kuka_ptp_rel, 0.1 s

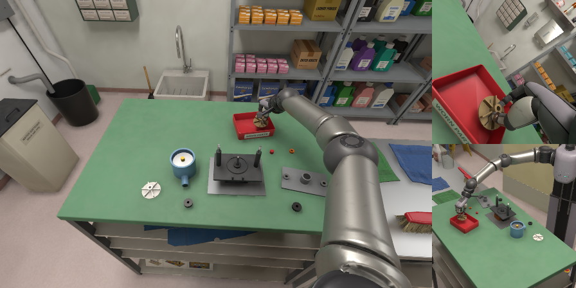R joints 85 53 76 44 -78 -33 -1, 650 -443 61, 9 -1 -100, 98 -15 9, 6, tips 13 25 104, 13 50 106, 6 37 56, -8 34 50. Torso joints 827. Base. Head -22 48. Camera 124 -32 618, 62 -25 -74, -38 -93 0

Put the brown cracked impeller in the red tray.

PTP_REL {A1 -0.98, A2 -0.42, A3 0.15, A4 -0.84, A5 0.89, A6 0.69, A7 -0.90}
GRIP(0.0)
